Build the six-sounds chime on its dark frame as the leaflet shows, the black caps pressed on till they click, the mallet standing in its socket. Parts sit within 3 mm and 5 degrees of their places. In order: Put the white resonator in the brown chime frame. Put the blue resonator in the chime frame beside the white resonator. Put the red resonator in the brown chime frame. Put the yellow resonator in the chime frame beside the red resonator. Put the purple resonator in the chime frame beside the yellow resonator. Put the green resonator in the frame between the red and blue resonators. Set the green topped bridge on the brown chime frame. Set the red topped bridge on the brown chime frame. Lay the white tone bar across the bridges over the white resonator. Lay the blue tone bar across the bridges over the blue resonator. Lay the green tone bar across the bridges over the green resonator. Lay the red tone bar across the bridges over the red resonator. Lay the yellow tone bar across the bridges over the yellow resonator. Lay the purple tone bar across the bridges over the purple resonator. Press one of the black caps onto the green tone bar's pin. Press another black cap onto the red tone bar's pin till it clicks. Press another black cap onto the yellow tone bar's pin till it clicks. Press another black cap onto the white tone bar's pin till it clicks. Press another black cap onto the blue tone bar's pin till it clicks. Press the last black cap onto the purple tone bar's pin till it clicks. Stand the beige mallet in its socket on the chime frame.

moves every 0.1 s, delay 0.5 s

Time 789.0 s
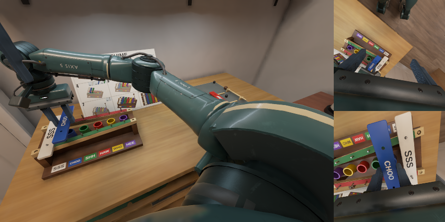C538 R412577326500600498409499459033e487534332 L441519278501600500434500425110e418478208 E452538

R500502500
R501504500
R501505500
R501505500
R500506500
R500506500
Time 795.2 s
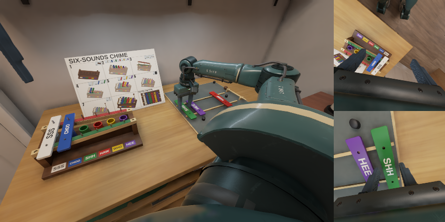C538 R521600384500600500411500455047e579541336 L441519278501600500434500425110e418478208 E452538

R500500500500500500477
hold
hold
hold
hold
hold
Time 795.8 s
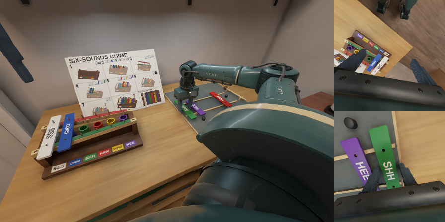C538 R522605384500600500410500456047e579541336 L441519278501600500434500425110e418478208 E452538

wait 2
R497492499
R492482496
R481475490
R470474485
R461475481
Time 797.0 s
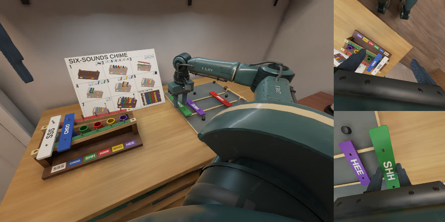C538 R513594379500600500410500456033e576541337 L441519278501600500434500425110e418478208 E452538

R453485476
R453486476
R453487476
R453488476
R452489476
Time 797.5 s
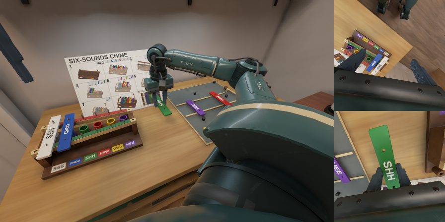C538 R491585367501600500410500456033e562540345 L441519278501600500434500425110e418478208 E452538

R452489476e453493500
R452490475e453491496
R452492475e453492493 Le500502500
R452494475e452495490
R452495475499500501500e453494487
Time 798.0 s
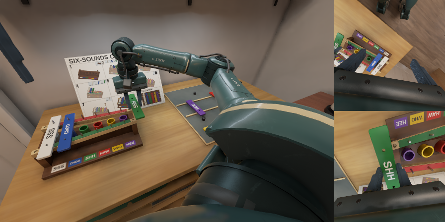C538 R464578353500600500410500457033e539539349 L441519278501600500434500425110e418478208 E452538

R454501476
R458504479
R470510485
R483514491
R493511497
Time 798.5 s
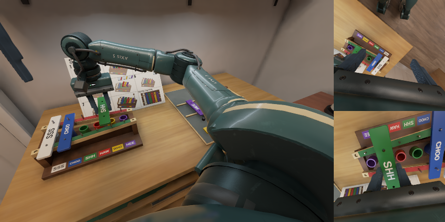C538 R438573339500600499410500457033e514535346 L441519278501600500434500425110e418478208 E452538

R498504499
hold
hold
hold
R500502500501500500500
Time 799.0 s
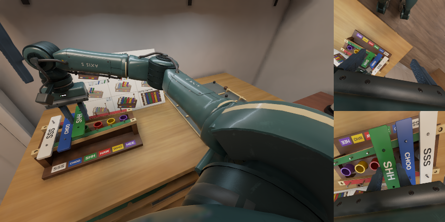C538 R422578330500600498410499457033e496536339 L441519278501600500434500425110e418478208 E452538

R500504500
R500506500
R500506500
R500506500
R500505500
R500505500
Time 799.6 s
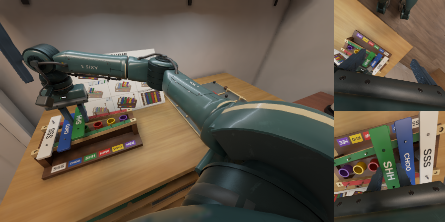C538 R422579330500600499410499457033e496536339 L441519278501600500434500425110e418478208 E452538

R501505500
R501506500
R500506500
R500506500
R500504500
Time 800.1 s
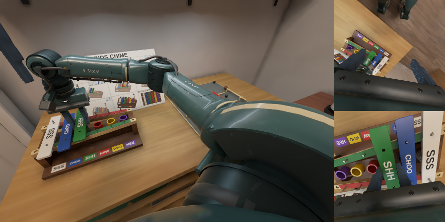C538 R422582330500600499410499457033e496538339 L441519278501600500434500425110e418478208 E452538

R500502500
hold
hold
R500501500501500501510
R500501500501500501504
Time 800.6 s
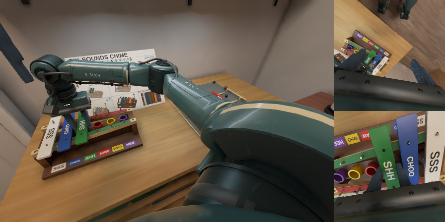C538 R422585330500600499410499457033e496539339 L441519278501600500434500425110e418478208 E452538

R500501500500500500500
hold
hold
hold
R500490500
R502480501500502500510
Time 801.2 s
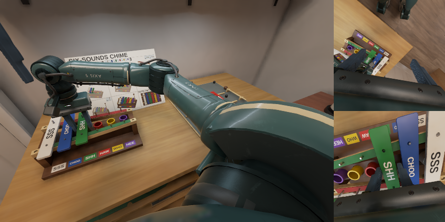C538 R422586330499600500410499457037e497540339 L441519278501600500434500425110e418478208 E452538

R511478506500507500500
R523483511500513500500
R530488515500518500500
R532492516500519500500
R533495516500519500500
R533497516500519500500
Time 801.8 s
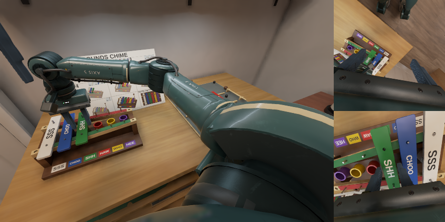C538 R422581331499600499409499458037e496538339 L441519278501600500434500425110e418478208 E452538

R533498516500520500500
R533499516500520500500
R533499517500519500500
R533500517500519499500
R533500516499519499500
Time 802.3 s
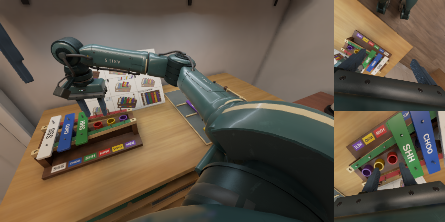C538 R437575338499600500401499486047e511536346 L441519278501600500434500425110e418478208 E452538

R533500516499519500500
R533500516500519500500
R533501516500519500500
R533501516500519500500
R533501516500519500500
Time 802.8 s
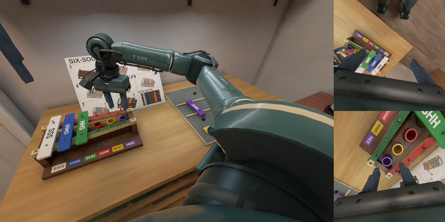C538 R455575347499600500403499522047e528537349 L441519278501600500434500425110e418478208 E452538

R533502516500519500500
R533502516500520499500
R533502516500520499500
R533502516500519500500
R533502516500519500500
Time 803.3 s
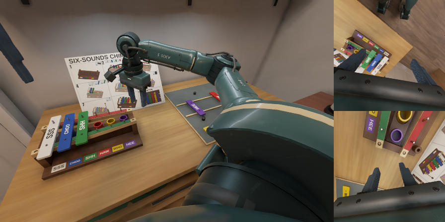C538 R472575356499600500416499555047e545538349 L441519278501600500434500425110e418478208 E452538

R533502517500519500500
R533503517500519500500
R533503516500519500500
R533503516500519500500
R533504516500519499500
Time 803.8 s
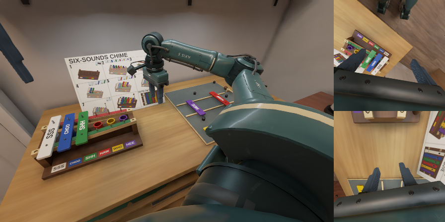C538 R488576364500600500439500579047e560539345 L441519278501600500434500425110e418478208 E452538

R533504516500519499500
R533504516500519500500
R533504516500519500500
R533505516501520500500
R533505516501520500500
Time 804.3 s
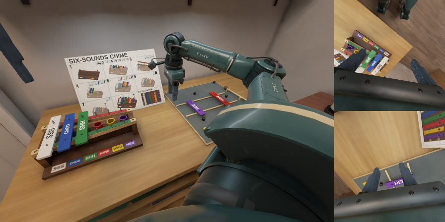C538 R507577374499600500473500596047e572539340 L441519278501600500434500425110e418478208 E452538

R533505516500519500500
R533505516500519500500
R533506516500519499500
R533507516500519499500
R533507516500519500500
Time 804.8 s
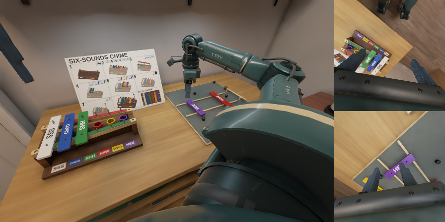C538 R524580383499600500509500600047e581539335 L441519278501600500434500425110e418478208 E452538

R533507516500519500500
R533508516500519500500
R533509516501519499500
R533510516501519499500
R533511516500519500500
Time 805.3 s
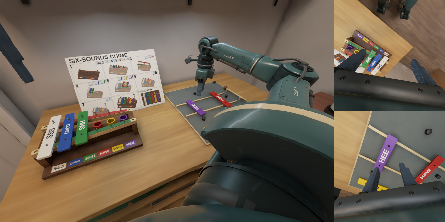C538 R542583392500600500543500590047e585538331 L441519278501600500434500425110e418478208 E452538

R532512516500519500500
R531516515501519499500
R530519514501517499500
R522521511501512500500
R513521506500507500500
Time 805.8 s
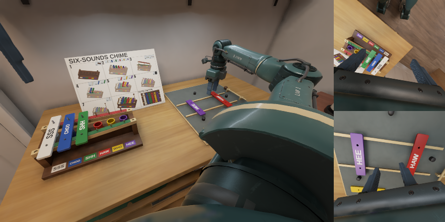C538 R559587401500600500572500569047e586538331 L441519278501600500434500425110e418478208 E452538

R505513503
hold
R500500500501501500500
hold
hold
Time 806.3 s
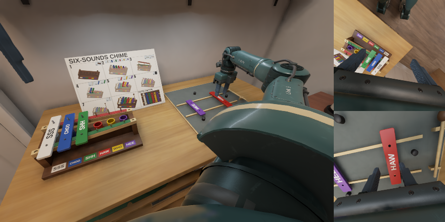C538 R575596409500600500590500544047e582539334 L441519278501600500434500425110e418478208 E452538

R500505501
R499510502499499499500
R499512502
R499511501500500500500
hold
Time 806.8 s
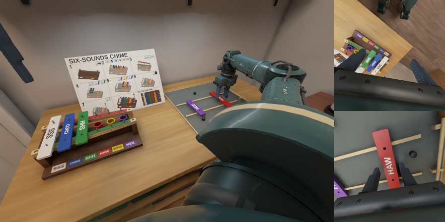C538 R576600409500600501591500540047e581540334 L441519278501600500434500425110e418478208 E452538

R500502499
hold
R500500500500500500477
hold
hold
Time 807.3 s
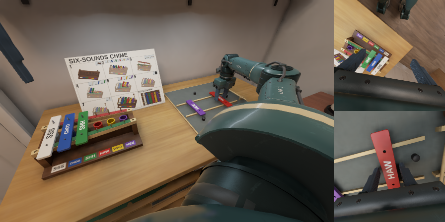C538 R576604410500600500591500541047e579541335 L441519278501600500434500425110e418478208 E452538

R500500500
hold
hold
hold
hold
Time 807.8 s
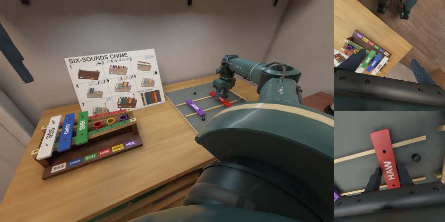C538 R576605410500600500591500541035e580541335 L441519278501600500434500425110e418478208 E452538

R498491499
R494482497
R482476491
R470474485
R461476481
R456479479
R453482477
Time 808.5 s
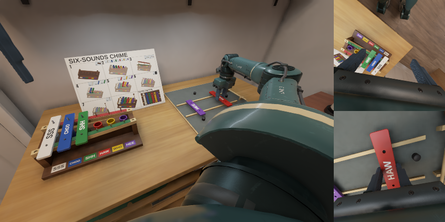C538 R575602409500600500591500541033e580541335 L441519278501600500434500425110e418478208 E452538

R452484476
R452486476
R451487477
R451488477499499501500
R451489476
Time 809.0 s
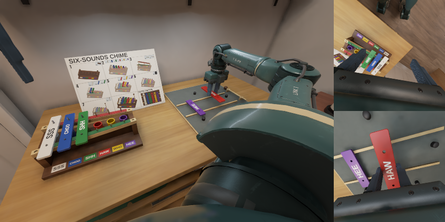C538 R557590400501600500591499541033e585538331 L441519278501600500434500425110e418478208 E452538

R451490476
R451490476
R451491476
R452491476e476502516
R451492476e473501517
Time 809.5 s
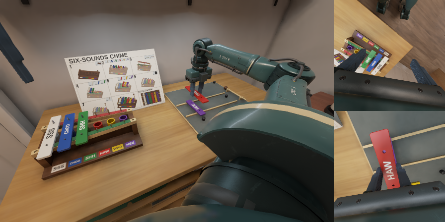C538 R532583387500600500591500542033e583538332 L441519278501600500434500425110e418478208 E452538

R451492476
R451493476500499500500
R451493476
R452494476
R452495476500500501500
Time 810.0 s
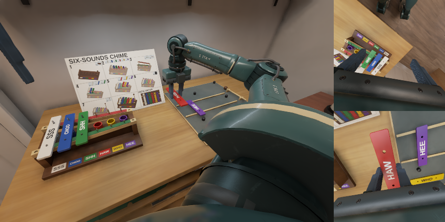C538 R506579374500600499591500542033e573541340 L441519278501600500434500425110e418478208 E452538

R451495476e459498508
R451495476e457490506
R451496475e455489504
R451498475e456488500 Le500501500
R451499476e456487497
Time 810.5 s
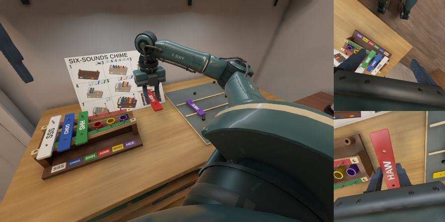C538 R481575360500600499591500542033e553541347 L441519278501600500434500425110e418478208 E452538

R452499477501499501500
R453502477
R457505478
R469510484
R481513491
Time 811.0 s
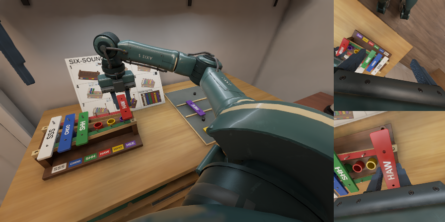C538 R455574347500600499591500542033e530538349 L441520278501600500434500424110e418478208 E452538

R492509496
R498503499
hold
hold
R500500500
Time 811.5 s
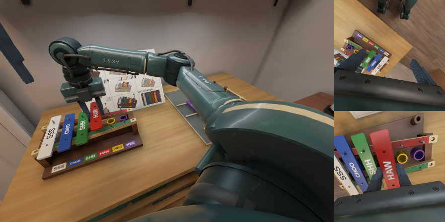C538 R434576336500600500590500543033e508536345 L441519278501600500434500425110e418478208 E452538

R500502500499500499500
R500504501498500499500
R500505501
R500505501
R501505500
R501506500
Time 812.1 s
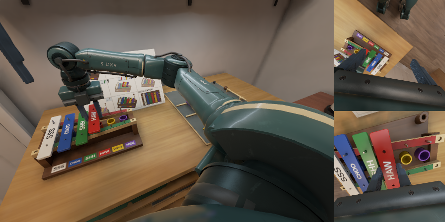C538 R433578335499600499590501543033e506537344 L441519278501600500434500425110e418478208 E452538

R500506500
R500506500
R500505500
R500505500
R500505500
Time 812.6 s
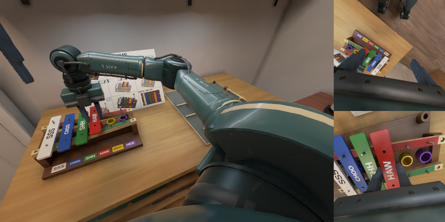C538 R433580336500600498590501543033e506538344 L441519278501600500434500425110e418478208 E452538

R500506500
R500504500
hold
hold
R500502500499500500510
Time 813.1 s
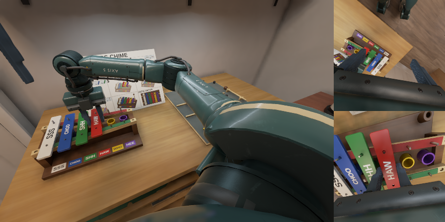C538 R433584336500600498590501543033e507540344 L441519278501600500434500425110e418478208 E452538

R500502500499500500504
hold
hold
hold
hold
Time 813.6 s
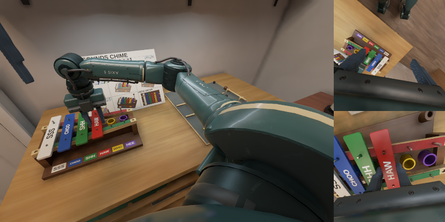C538 R433585336500600498590501543034e507540344 L441519278501600500434500425110e418478208 E452538

R500490500
R503480500500501500510
R519479502501507500500
R537485505501513500500
R549492507500517500500
R553497508500519500500
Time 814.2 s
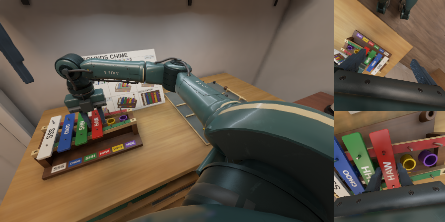C538 R433586336500600497590501543037e507541344 L441519278501600500434500425110e418478208 E452538

R554501507500520500500
R554503507499520500500
R554504507499519499500
R554504508500519499500
R555505507500519499500
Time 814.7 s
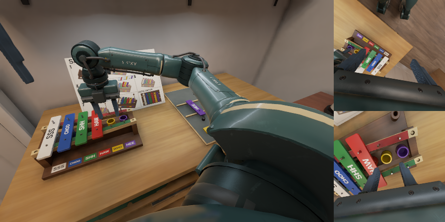C538 R449578338499600498597501525047e519538348 L441519278501600500434500425110e418478208 E452538

R555506507500520500500
R555507508500520499500
R554507508500519499500
R553508507500519499500
R554508507500519500500
